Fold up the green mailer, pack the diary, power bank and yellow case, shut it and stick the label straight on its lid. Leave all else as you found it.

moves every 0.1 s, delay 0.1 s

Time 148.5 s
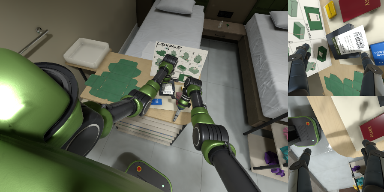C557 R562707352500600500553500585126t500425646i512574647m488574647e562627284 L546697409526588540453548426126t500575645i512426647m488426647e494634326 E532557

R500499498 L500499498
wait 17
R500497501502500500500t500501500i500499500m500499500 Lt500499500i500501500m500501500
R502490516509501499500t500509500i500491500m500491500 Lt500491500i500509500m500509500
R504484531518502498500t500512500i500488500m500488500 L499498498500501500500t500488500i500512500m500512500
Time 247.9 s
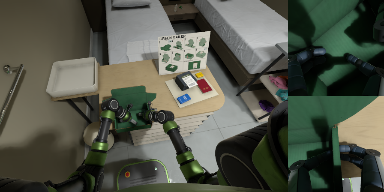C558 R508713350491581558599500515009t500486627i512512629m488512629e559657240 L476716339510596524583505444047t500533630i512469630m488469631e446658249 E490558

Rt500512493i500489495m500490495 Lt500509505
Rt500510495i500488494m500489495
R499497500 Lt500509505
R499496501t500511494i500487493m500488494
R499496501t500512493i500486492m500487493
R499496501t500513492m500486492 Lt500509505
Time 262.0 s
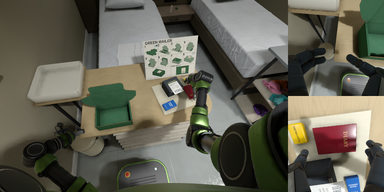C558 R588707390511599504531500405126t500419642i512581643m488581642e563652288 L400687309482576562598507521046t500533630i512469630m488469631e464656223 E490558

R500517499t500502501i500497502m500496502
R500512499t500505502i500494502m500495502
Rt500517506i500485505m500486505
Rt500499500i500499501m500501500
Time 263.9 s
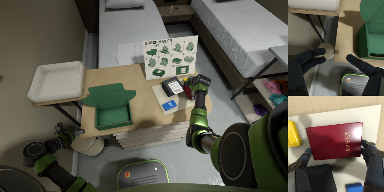C558 R588712390511599504531500405121t500431646i512569647m488569647e563652288 L400687309482576562598507521046t500533630i512469630m488469631e464656223 E490558

Rt500525505i500480504m500479504
Rt500525504i500480504m500478504
hold
hold
Ri500480504
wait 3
R500492499
R500482499
R500460499
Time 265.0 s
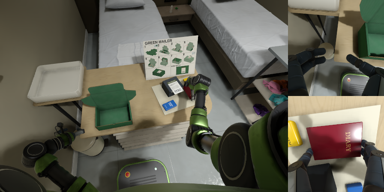C558 R588710390511599504531500405120t500432646i512568647m488569647e563652288 L400687309482576562598507521046t500533630i512469630m488469631e464656223 E490558

R500440498
R497428496500499500500
R492430490500497500500
R476451475499492500500
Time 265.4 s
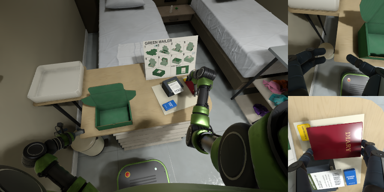C558 R587690389511599505532501405120t500432646i512568647m488569647e563652289 L400687309482576562598507521046t500533630i512469630m488469631e464656223 E490558

R460473459499486500500
R446491448498482501500
R441496444499480501500
R437499445499479501500
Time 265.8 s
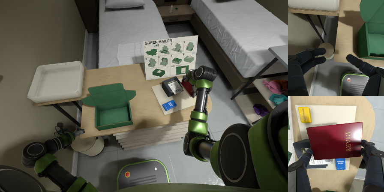C558 R572683375510599506548500412120t500432646i512568647m488569647e558656277 L400687309482576562598507521046t500533630i512469630m488469631e464656223 E490558

R436500447499479501500
R434501450498478501500
R433501452499478501500
R431501455499478501500
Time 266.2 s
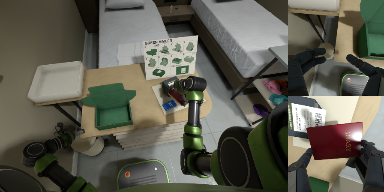C558 R550683359508599507568500427120t500432646i512568647m488569647e554659261 L400687309482576562598507521046t500533630i512469630m488469631e464656223 E490558

R429501458499478501500
R427502462499477501500
R425503466500476502500
R424504470500476502500
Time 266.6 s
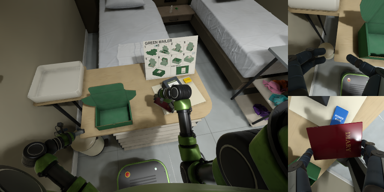C558 R526684346506599508585499447120t500432646i512568647m488569647e554659253 L400687310482576562598507521046t500533630i512469630m488469631e464656224 E490558

R423504473500476502500
R422505477500476501500
R420505481500476501500
R419505486501477501500
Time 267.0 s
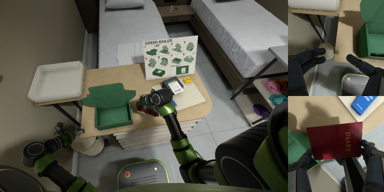C558 R500686338503599510596500472120t500432646i512568647m488569647e553659256 L400687310482576562598507521046t500533630i512469630m488469631e464656224 E490558

R418506490501477501500
R418506494501477501500
R418507498501476501500
R418507501501476501500
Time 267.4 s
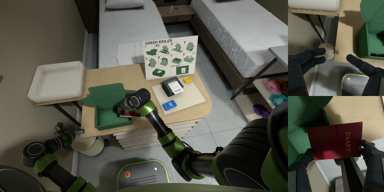C558 R474688336501599511600500498120t500432646i512568647m488569647e544658267 L400687309482576562598507521046t500533630i512469630m488469631e464656223 E490558

R423506504501478501500
R445504503501485501500
R470501502501492501500
R490500500
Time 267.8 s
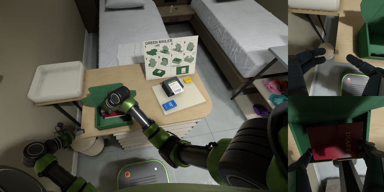C558 R454690338499599512598499517120t500432646i512568647m488569647e533654275 L400687309482576562598506521046t500533630i512469630m488469631e465656223 E490558

hold
hold
hold
hold
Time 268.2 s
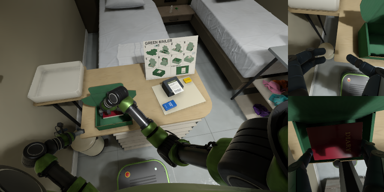C558 R453690338498599512598500518120t500432646i512568647m488569647e532654276 L400687309482576562598506521046t500533630i512469630m488469631e464656223 E490558

hold
R501500500
hold
hold
hold
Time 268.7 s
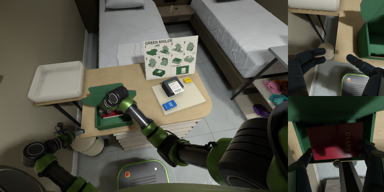C558 R453690338498599512598500518120t500432646i512568647m488569647e532654276 L400687309482576562598506521046t500533630i512469630m488469631e464656223 E490558

R500516499
R500533499
R500546498
R501547499
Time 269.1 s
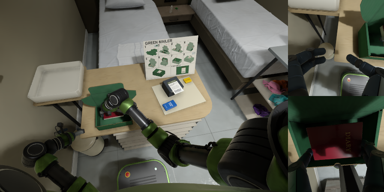C558 R453699338498599512598500518120t500432646i512568647m488569647e533654275 L400687309482576562598506521046t500533630i512469630m488469631e464656223 E490558

R501541499
R501533499
R501523499
R501515499
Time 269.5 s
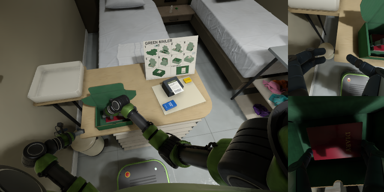C558 R453711338498599512598500518120t500432646i512568647m488569647e533654275 L400687309482576562598506521046t500533630i512469630m488469631e464656223 E490558

R501508499
hold
hold
hold
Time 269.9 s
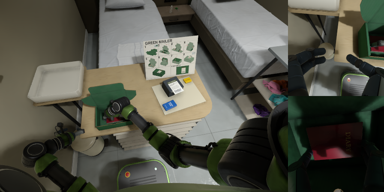C558 R453713338498599512598500518122t500431645i512570647m488570647e533654275 L400687309482576562598506521046t500533630i512469630m488469631e464656224 E490558

Rt500512503i500490503m500489503
Rt500501500i500500501m500500501
Rt500498500i500502500m500502500
Rt500497500i500502500m500502500
Rt500497501i500503500m500503500
Rt500492498i500507497m500507498
Ri500506498
Ri500504498
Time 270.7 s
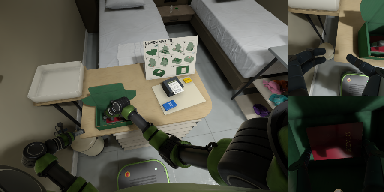C558 R453714338498599512598500518126t500423644i512576645m488576645e533654274 L400687309482576562598506521046t500533630i512469630m488469631e464656223 E490558

hold
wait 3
R501497500
R501491500
R501477500
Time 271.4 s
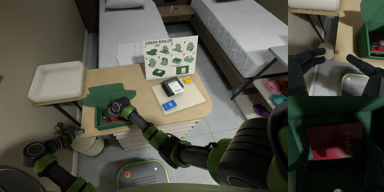C558 R453713338498599512598500518126t500421643i512578645m488578645e533654274 L400687309482576562598506521046t500533630i512469630m488469631e464656223 E490558

R500457499
R505445498500501500500
R513443498500504500500
R531456497499511500500
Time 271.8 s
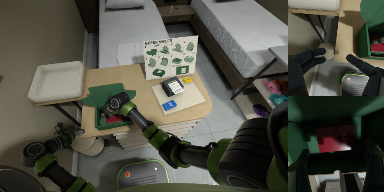C558 R454697338497599512599500517126t500421643i512578645m488578645e534655274 L400687309482576562598506521046t500533630i512469630m488469631e464656223 E490558

R553473496498519500500
R571488496498526500500
R581496498498529500500
R584499503499531500500
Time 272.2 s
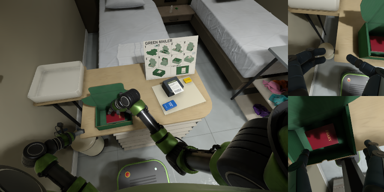C558 R474690337500599511600501492126t500421643i512578645m488578645e545658265 L400687309482576562598506521046t500533630i512469630m488469631e464656223 E490558

R584501507499532499500
R582502512499532499500
R581504517500532498500
R580505522500531498500
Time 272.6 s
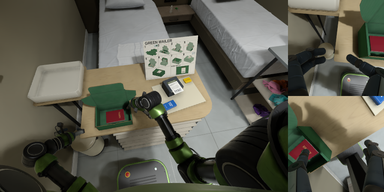C558 R501691341503600509590501456126t500421643i512578645m488578645e554659255 L400687310482576562598506521046t500533630i512469630m488469631e464656224 E490558

R579506526500531498500
R578507530501531498500
R576508534501531498500
R574509538502530498500
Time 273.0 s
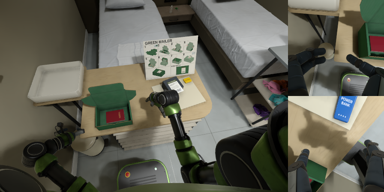C558 R527693350507600506569500428126t500421643i512578645m488578645e554659252 L400687310482576562598506521046t500533630i512469630m488469631e464656224 E490558

R572509542502530498500
R559508536501525498500
R537505523
hold
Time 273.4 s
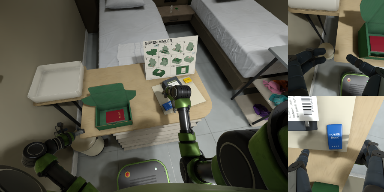C558 R547696362509599505545500411126t500421643i512578645m488578645e553659259 L400687309482576562598506521046t500533630i512469630m488469631e464656223 E490558

R505501502
hold
R500499499501500499500
hold
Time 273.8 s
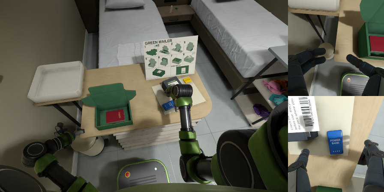C558 R548696362511599505544500410126t500421643i512578645m488578645e553659260 L400687309482576562598506521046t500533630i512469630m488469631e464656224 E490558

R500500500
Rt500504502i500496502m500495502
R500504500t500512502i500488502m500487502
R500507500i500488502
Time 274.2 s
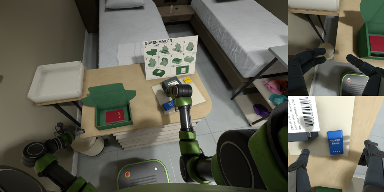C558 R548696363511599505544500410126t500425645i512574646m488574646e553659259 L400687309482576562598507521046t500533630i512469630m488469631e464656223 E490558

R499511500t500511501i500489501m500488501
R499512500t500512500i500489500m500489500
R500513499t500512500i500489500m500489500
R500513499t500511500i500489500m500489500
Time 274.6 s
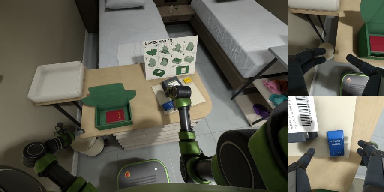C558 R548700363511599505544500410101t500441646i512559647m488558647e553659259 L400687309482576562598506521046t500533630i512469630m488469631e464656223 E490558

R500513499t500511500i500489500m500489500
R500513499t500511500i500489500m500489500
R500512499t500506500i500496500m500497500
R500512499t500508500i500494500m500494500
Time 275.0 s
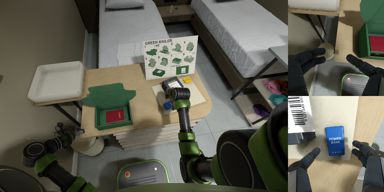C558 R548704363511599505544500410079t500452646i512548647m488547647e553659258 L400687309482576562598506521046t500533630i512469630m488469631e464656224 E490558

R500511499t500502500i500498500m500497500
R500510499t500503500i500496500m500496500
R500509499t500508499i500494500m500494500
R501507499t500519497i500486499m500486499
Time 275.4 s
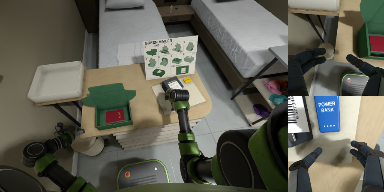C558 R548709363511599505544500410069t500457646i512544647m488543647e553659258 L400687309482576562598506521046t500533630i512469630m488469631e464656223 E490558

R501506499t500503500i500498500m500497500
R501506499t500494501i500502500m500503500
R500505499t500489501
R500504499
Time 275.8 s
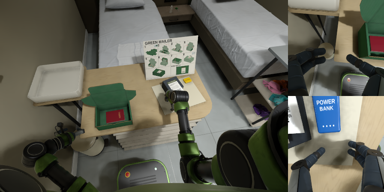C558 R548711363511599505544500410065t500459646i512541647m488541647e553659258 L400687309482576562598506521046t500533630i512469630m488469631e464656224 E490558

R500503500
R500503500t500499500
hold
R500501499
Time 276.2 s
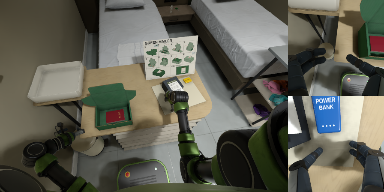C558 R548712363511599505544500410069t500457645i512542647m488543647e553659258 L400687310482576562598506521046t500533630i512469630m488469631e464656224 E490558

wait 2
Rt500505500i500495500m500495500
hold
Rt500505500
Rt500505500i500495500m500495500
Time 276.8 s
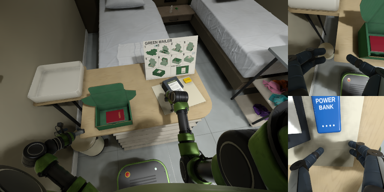C558 R548712363511599505544500410062t500461646i512538647m488542646e553659258 L400687310482576562598506521046t500533630i512469630m488469631e464656224 E490558

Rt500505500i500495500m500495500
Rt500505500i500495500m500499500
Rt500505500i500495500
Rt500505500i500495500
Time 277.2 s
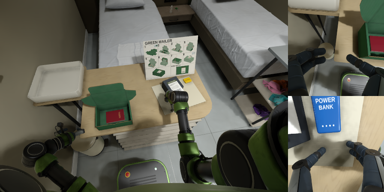C558 R548712363511599505544500410054t500466646i512533647m488542646e553659258 L400687310482576562598506521046t500533630i512469630m488469631e464656224 E490558

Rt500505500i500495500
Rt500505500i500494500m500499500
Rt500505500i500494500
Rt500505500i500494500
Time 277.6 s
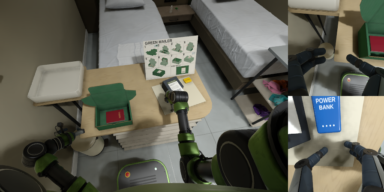C558 R548712363511599505544500410046t500472646i512527647m488543646e553659258 L400687310482576562598506521046t500533630i512469630m488469631e464656224 E490558

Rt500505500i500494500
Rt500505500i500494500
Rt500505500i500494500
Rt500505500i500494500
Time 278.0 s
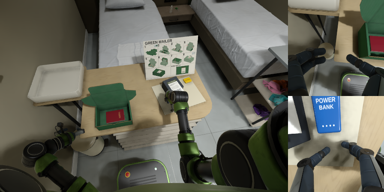C558 R548712363511599505544500410036t500478646i512520647m488543646e553659258 L400687310482576562598506521046t500533630i512469630m488469631e464656224 E490558

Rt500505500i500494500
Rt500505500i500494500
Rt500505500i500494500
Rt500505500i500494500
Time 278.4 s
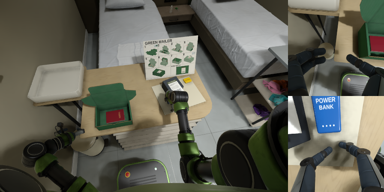C558 R548712363511599505544500410027t500484646i512513647m488543646e553659258 L400687310482576562598506521046t500533630i512469630m488469631e464656224 E490558

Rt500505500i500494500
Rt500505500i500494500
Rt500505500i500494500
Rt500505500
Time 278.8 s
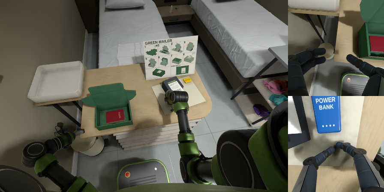C558 R548712363511599505544500410018t500489646i512507647m488543646e553659258 L400687310482576562598506521046t500533630i512469630m488469631e464656224 E490558

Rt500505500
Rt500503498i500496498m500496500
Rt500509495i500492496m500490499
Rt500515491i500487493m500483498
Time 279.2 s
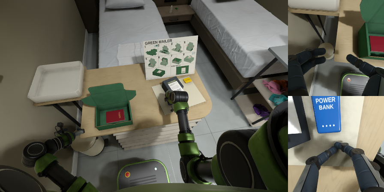C558 R548712363511599505544500410011t500494644i512503646m488542646e553659258 L400687310482576562598506521046t500533630i512469630m488469631e464656224 E490558

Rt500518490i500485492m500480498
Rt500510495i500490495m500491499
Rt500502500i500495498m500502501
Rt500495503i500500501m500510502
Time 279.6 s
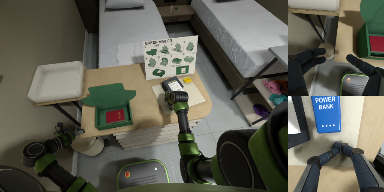C558 R548712363511599505544500410000t500501641i512502646m488526645e553659258 L400687309482576562598506521046t500533630i512469630m488469631e464656223 E490558

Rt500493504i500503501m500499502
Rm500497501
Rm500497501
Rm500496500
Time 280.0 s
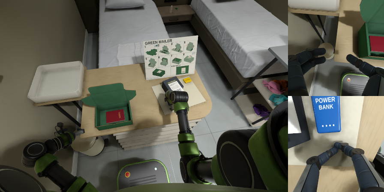C558 R548712363511599505544500410005t500495645i512505647m488528646e553659258 L400687310482576562598506521046t500533630i512469630m488469631e464656224 E490558

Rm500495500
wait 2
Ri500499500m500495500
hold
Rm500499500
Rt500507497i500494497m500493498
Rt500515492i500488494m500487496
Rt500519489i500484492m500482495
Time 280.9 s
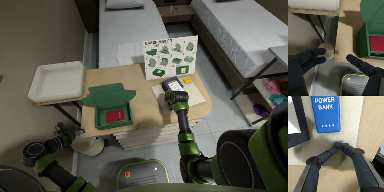C558 R548712363511599505544500410000t500498644i512504646m488523645e553659258 L400687310482576562598506521046t500533630i512469630m488469631e464656224 E490558

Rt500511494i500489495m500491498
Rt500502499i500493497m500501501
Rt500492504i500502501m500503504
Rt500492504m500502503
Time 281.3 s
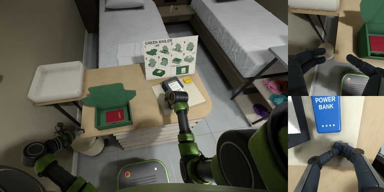C558 R548712363511599505544500410000t500500642i512503646m488517645e553659258 L400687309482576562598506521046t500533630i512469630m488469631e464656223 E490558

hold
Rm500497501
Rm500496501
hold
